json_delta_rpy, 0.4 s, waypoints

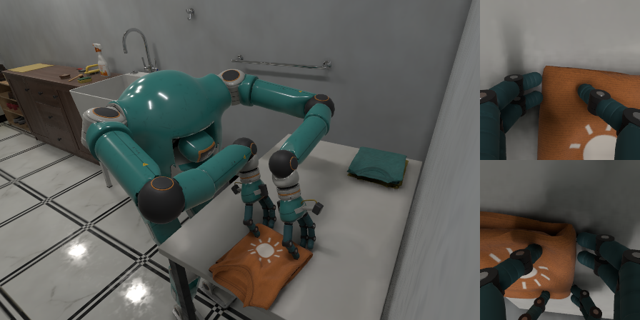R 421 3 804, 35 -10 -93, -11 98 -15, 38, tips 0 -28 146, 12 26 146, -12 27 147. L 551 12 805, 36 -11 -93, 9 -98 15, 38, tips 0 28 145, 12 -27 146, -12 -27 146. Base. Camera 862 -471 1408, -64 59 -50, 70 71 -6

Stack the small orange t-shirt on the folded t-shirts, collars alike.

{"right": {"position": {"x": -0.3, "y": 1.7, "z": -4.3}, "rotation": {"roll": 2.9, "pitch": 0.5, "yaw": 0.0}, "grip": 0.22, "thumb": {"thumb_x": 0.0, "thumb_y": 6.6, "thumb_z": 0.0}, "index": {"index_x": 0.0, "index_y": -4.0, "index_z": 1.0}, "middle": {"middle_x": 0.0, "middle_y": -5.0, "middle_z": 0.0}}, "left": {"position": {"x": -0.1, "y": 2.1, "z": -3.5}, "rotation": {"roll": 3.2, "pitch": 0.2, "yaw": 0.0}, "grip": 0.23, "thumb": {"thumb_x": 0.0, "thumb_y": -4.0, "thumb_z": 1.0}, "index": {"index_x": 0.0, "index_y": 5.4, "index_z": 0.2}, "middle": {"middle_x": 0.0, "middle_y": 4.9, "middle_z": 0.0}}}
